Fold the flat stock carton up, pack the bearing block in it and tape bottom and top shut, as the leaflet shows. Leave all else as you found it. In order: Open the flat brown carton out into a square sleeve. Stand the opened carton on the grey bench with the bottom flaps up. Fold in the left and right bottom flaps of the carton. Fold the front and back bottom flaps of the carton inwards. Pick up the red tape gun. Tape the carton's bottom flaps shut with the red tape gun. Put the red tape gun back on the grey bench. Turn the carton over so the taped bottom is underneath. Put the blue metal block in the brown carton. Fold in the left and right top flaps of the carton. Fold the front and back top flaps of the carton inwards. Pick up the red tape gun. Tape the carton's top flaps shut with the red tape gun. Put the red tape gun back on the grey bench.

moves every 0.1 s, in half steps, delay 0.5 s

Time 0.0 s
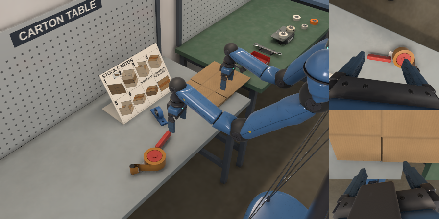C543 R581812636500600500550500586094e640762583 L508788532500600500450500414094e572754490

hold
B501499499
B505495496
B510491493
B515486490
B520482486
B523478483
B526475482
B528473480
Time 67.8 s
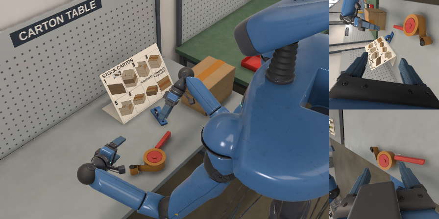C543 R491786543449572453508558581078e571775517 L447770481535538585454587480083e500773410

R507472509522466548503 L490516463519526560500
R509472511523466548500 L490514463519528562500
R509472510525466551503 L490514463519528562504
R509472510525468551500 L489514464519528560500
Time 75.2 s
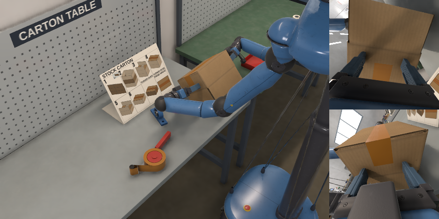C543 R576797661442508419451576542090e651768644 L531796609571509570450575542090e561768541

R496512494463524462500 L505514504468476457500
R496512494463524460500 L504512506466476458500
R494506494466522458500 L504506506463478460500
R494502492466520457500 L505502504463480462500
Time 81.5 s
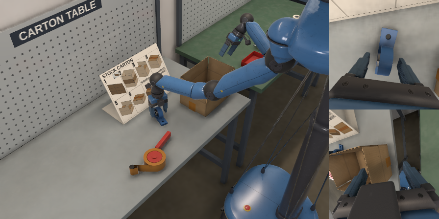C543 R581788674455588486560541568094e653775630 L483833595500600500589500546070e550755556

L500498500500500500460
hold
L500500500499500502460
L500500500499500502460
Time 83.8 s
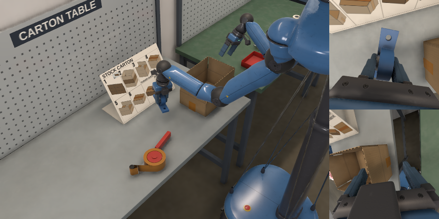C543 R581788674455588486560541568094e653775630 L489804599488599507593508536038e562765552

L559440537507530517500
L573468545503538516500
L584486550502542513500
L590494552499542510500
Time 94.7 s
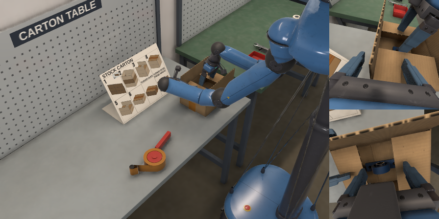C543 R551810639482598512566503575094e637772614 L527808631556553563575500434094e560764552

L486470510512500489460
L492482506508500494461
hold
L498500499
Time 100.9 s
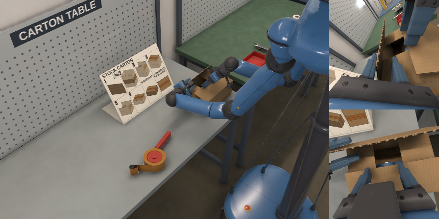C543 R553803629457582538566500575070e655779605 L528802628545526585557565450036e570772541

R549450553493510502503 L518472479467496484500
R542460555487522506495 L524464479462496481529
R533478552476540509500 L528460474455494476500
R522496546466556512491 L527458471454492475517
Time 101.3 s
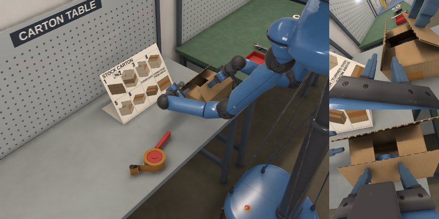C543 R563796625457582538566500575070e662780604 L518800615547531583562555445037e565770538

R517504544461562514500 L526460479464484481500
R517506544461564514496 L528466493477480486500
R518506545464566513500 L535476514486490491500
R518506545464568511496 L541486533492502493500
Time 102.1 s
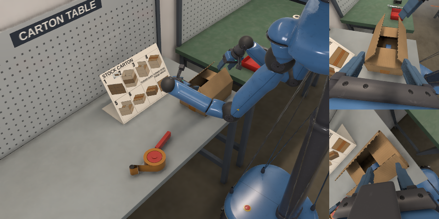C543 R576789645465589529593530520058e660780609 L528785607546555569580507440093e572774537

R509502524482540504500
hold
hold
R501500498
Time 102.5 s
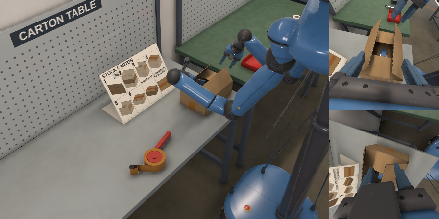C543 R580790655470593520586535462050e657779614 L536784616551557564577502436093e573773541

hold
B500503500
B499508501
B499514502
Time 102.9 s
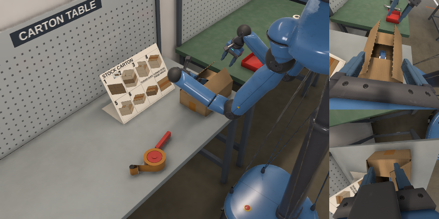C543 R581791659472595516573532439050e656778616 L537784616552557564577502436093e573773541

B499519504
L498500495 B498525504
B497530505
B497534506
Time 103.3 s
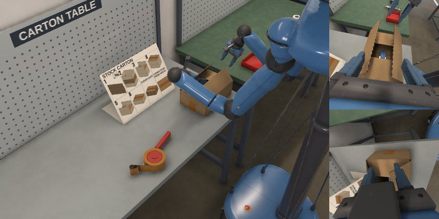C543 R581791659472595516573532439050e655778615 L536784616552557564577502436093e572773540

B497538506
B497543506
B497547508
B496550509
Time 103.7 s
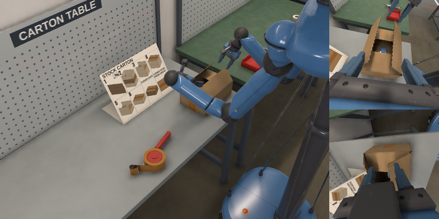C543 R574791650472595516574532440050e648778606 L530784607551557564577502437093e566773530

B496553509
B496555509
B495557509
B495559509
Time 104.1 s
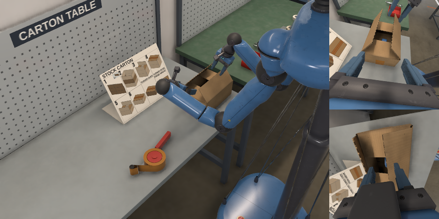C543 R562791634471595515575532442050e636778591 L518784590550557565579502438093e555773513

B495559509
B495559510
B495559510
B496558510
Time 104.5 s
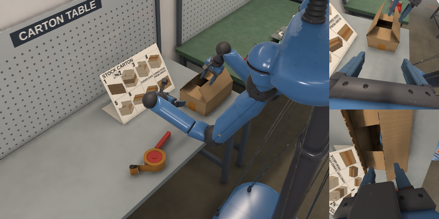C543 R545791612471595514576532444050e620778571 L503784567548557567580502441093e542773491

B496557509
B495555509
B495553509
B496549508
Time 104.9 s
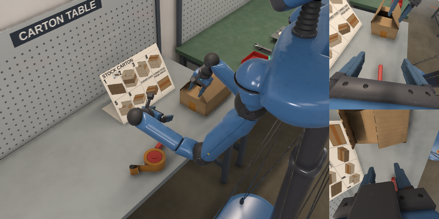C543 R526791584471595514578532446050e604778549 L485784538546557568582502443093e528773467

B497546507
B497542507
B497538506
B497533505
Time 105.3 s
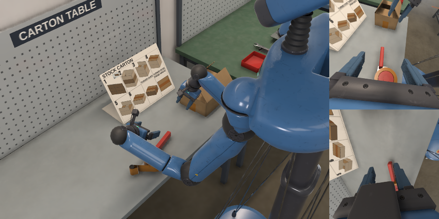C543 R512791564470595513580532448050e590778527 L472784516544557569584502445093e516773443

B498528505
B498523504
B499518503
B499513502
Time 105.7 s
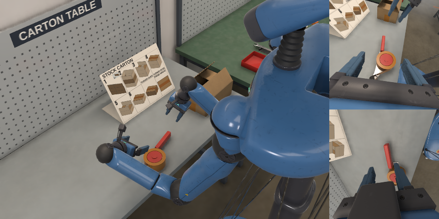C543 R499791542470595512581532450050e579778511 L460784494542557571585502447093e507773425

B500507501
hold
hold
hold
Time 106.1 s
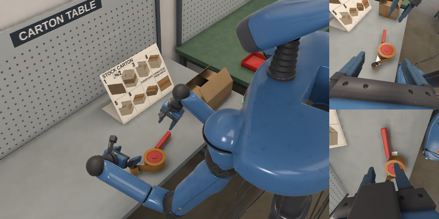C543 R493791533470595512581532451050e573778501 L455784484541557571586502448093e503773415

hold
hold
hold
R490544505494500485500
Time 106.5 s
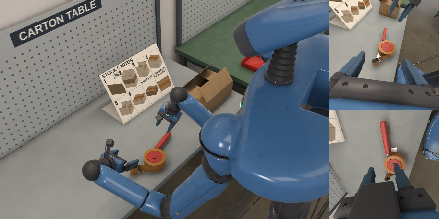C543 R491791530470595512581532452050e572778500 L454784481541557571586502449093e502773413

R480588514490500473500
R475602517489500471500
R476600515489500471500
R481594512490500473500
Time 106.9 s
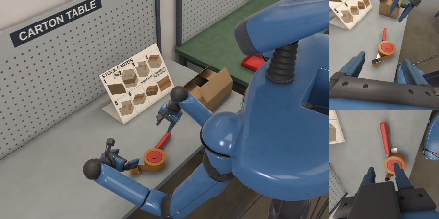C543 R492791530470595512581532452050e572778500 L454784481541557571586502449093e502773413

R487586508494500481500
R494578504497500490500
R500570500
R500558500
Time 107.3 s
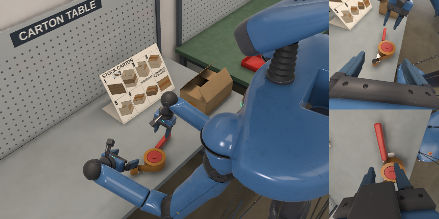C543 R487809533488599505586512450050e563775503 L454784481541557571586502449093e502773413

R500546500
R500524500
hold
hold
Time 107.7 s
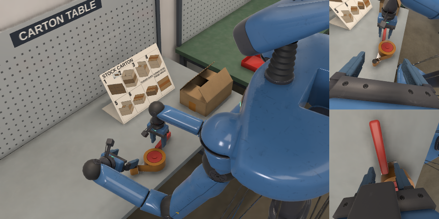C543 R485828535501600500586499450050e559773505 L454784481541557571586502449093e502773413

R500500500500500500460
R500500500500500500460
R500498500500502500460
hold
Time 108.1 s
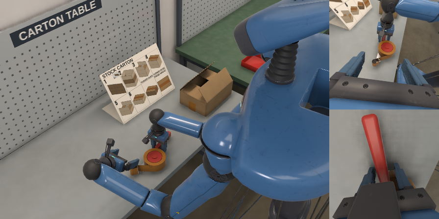C543 R485836535501600500586500450050e559773505 L454784481541557571586502449093e502773413

R500500500500500500462
hold
hold
hold
hold
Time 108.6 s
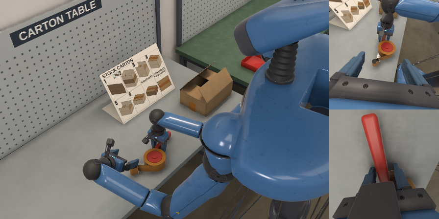C543 R485836535501600500586500449026e559773505 L454784481541557571586502449093e502773413

hold
R500474500
R500444500
R498418499
R500404500497498501500 L502498501
R498404512495490507500 L504496506498498499500
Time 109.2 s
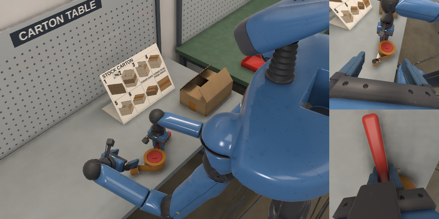C543 R485835535501600500586499449026e559773505 L454784481541557571586502449093e502773413

R496414528491482514500 L509492516497496501500
R494432547486468521500 L513488530496492501500
R491446563484456528500 L516486539494490500500
R490452573484454535500 L519484543493488502500
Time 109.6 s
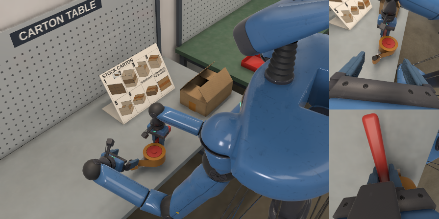C543 R485820535500600501587500450026e558773505 L454784482541557571586502449093e502773413

R491454573487454538500 L518482545493488502500
R491452573490454541500 L518480545494488500500
R491450575495458545500 L518480545496488501500
R490448577498464548500 L519482543497488501500
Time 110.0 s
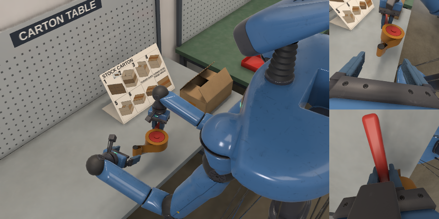C543 R483805544486599491595511472026e558771512 L456782487537560571588500453093e503774415

R490448577504466550500 L520480545497488501500
R491446580509470552500 L520480547497486501500
R491444581513474553500 L520478547499486502500
R491444581517480555500 L520480545501488503500
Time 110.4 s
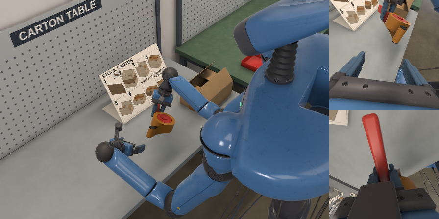C543 R481795561462589475592540504026e559768524 L460778497530563571592499462093e505774419

R490444583521486554500 L520480547502488501500
R492444584526490553500 L520480547502486501500
R492444584528496552500 L520478547504486501500
R493444587532502549500 L520476547506488500500
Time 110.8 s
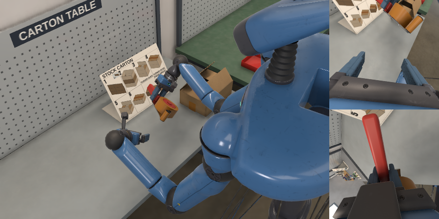C543 R479784579437571469566570527026e562763535 L464774508522565573596499471093e507774422

R494442589536508549500 L520478547506488500500
R495444587537514545500 L518478545506488500500
R495444587539520541500 L520478545507490498500
R495444587541524540500 L520478545509490499500
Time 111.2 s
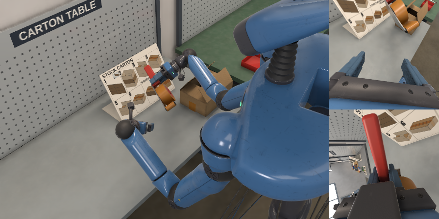C543 R477772598415545474530583547026e565759544 L469769519515564575598500481093e509773427

R495446581538524537500 L519480543509490499500
R498468548523516521500 L512486525504494499500
R499488515506506506500
hold
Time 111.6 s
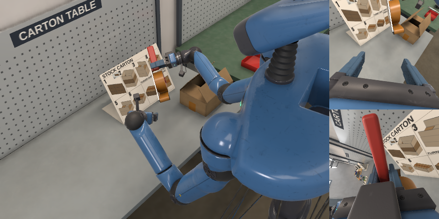C543 R475760618402517493508572569026e567755550 L473765529508560579599500489093e511772431

hold
hold
hold
R501496496
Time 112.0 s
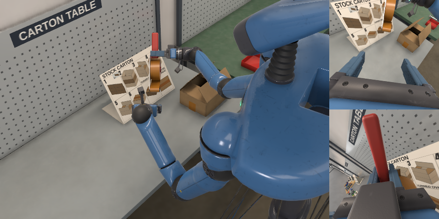C543 R475753630400500506505559581026e567751553 L476762536505558582600500494093e512772433

R501496496500498500500
hold
hold
hold
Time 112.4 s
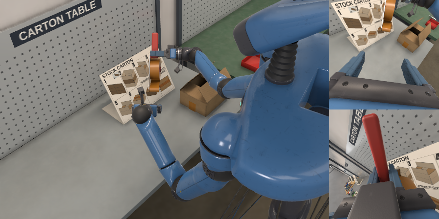C543 R475753629400500506505559581026e566751553 L475762535505557582600500494093e512772433

B501499498
B504497491
B509495482
B514492473
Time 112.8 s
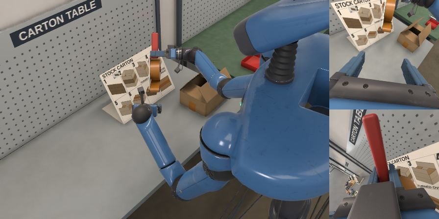C543 R475753629400500505505559581026e566751553 L475762535505558582600500494093e512772433

B518488464
B522486456
B525484450
B528482444
B529480440
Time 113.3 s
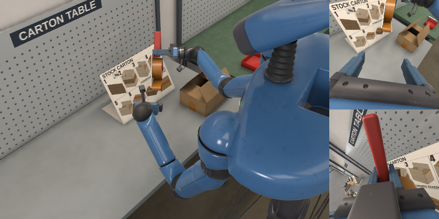C543 R483752637401500510509558581026e571751557 L479762544509557582599500489093e511772440

B530480438
L503498499 B531480437
B531480436
B530480438
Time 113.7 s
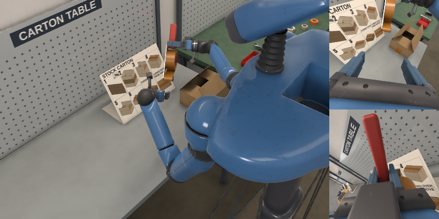C543 R505753659403500523519559579026e584751570 L489762567519557580597500476093e507772463

B529481441
B526483447
B523485452
B520487459
